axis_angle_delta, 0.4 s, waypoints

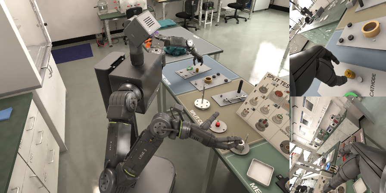R 475 -271 409, 69 73 4, 71 -65 -27, 81, tips 13 -10 103, 18 89 104, 3 90 105, -11 90 102, -24 88 86. L 234 733 78, 0 0 -100, -98 -17 0, 22, tips 13 -15 104, 13 -64 105, 5 -36 63, -8 -34 56, -18 -33 50. Base. Camera 434 -729 852, -36 72 -60, 92 39 -8

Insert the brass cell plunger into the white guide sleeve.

right position: 0.0 0.0 0.0; rotation: 0.74 -0.68 -0.01 0.1
left position: -0.1 0.0 -3.9; gripper: 2.2; thumb: 0.0 0.0 0.0; index: 0.0 0.0 0.0; middle: 0.0 0.0 0.0; ring: 0.0 0.0 0.0; little: 0.0 0.0 0.0
base: 0.0 0.0 0.0
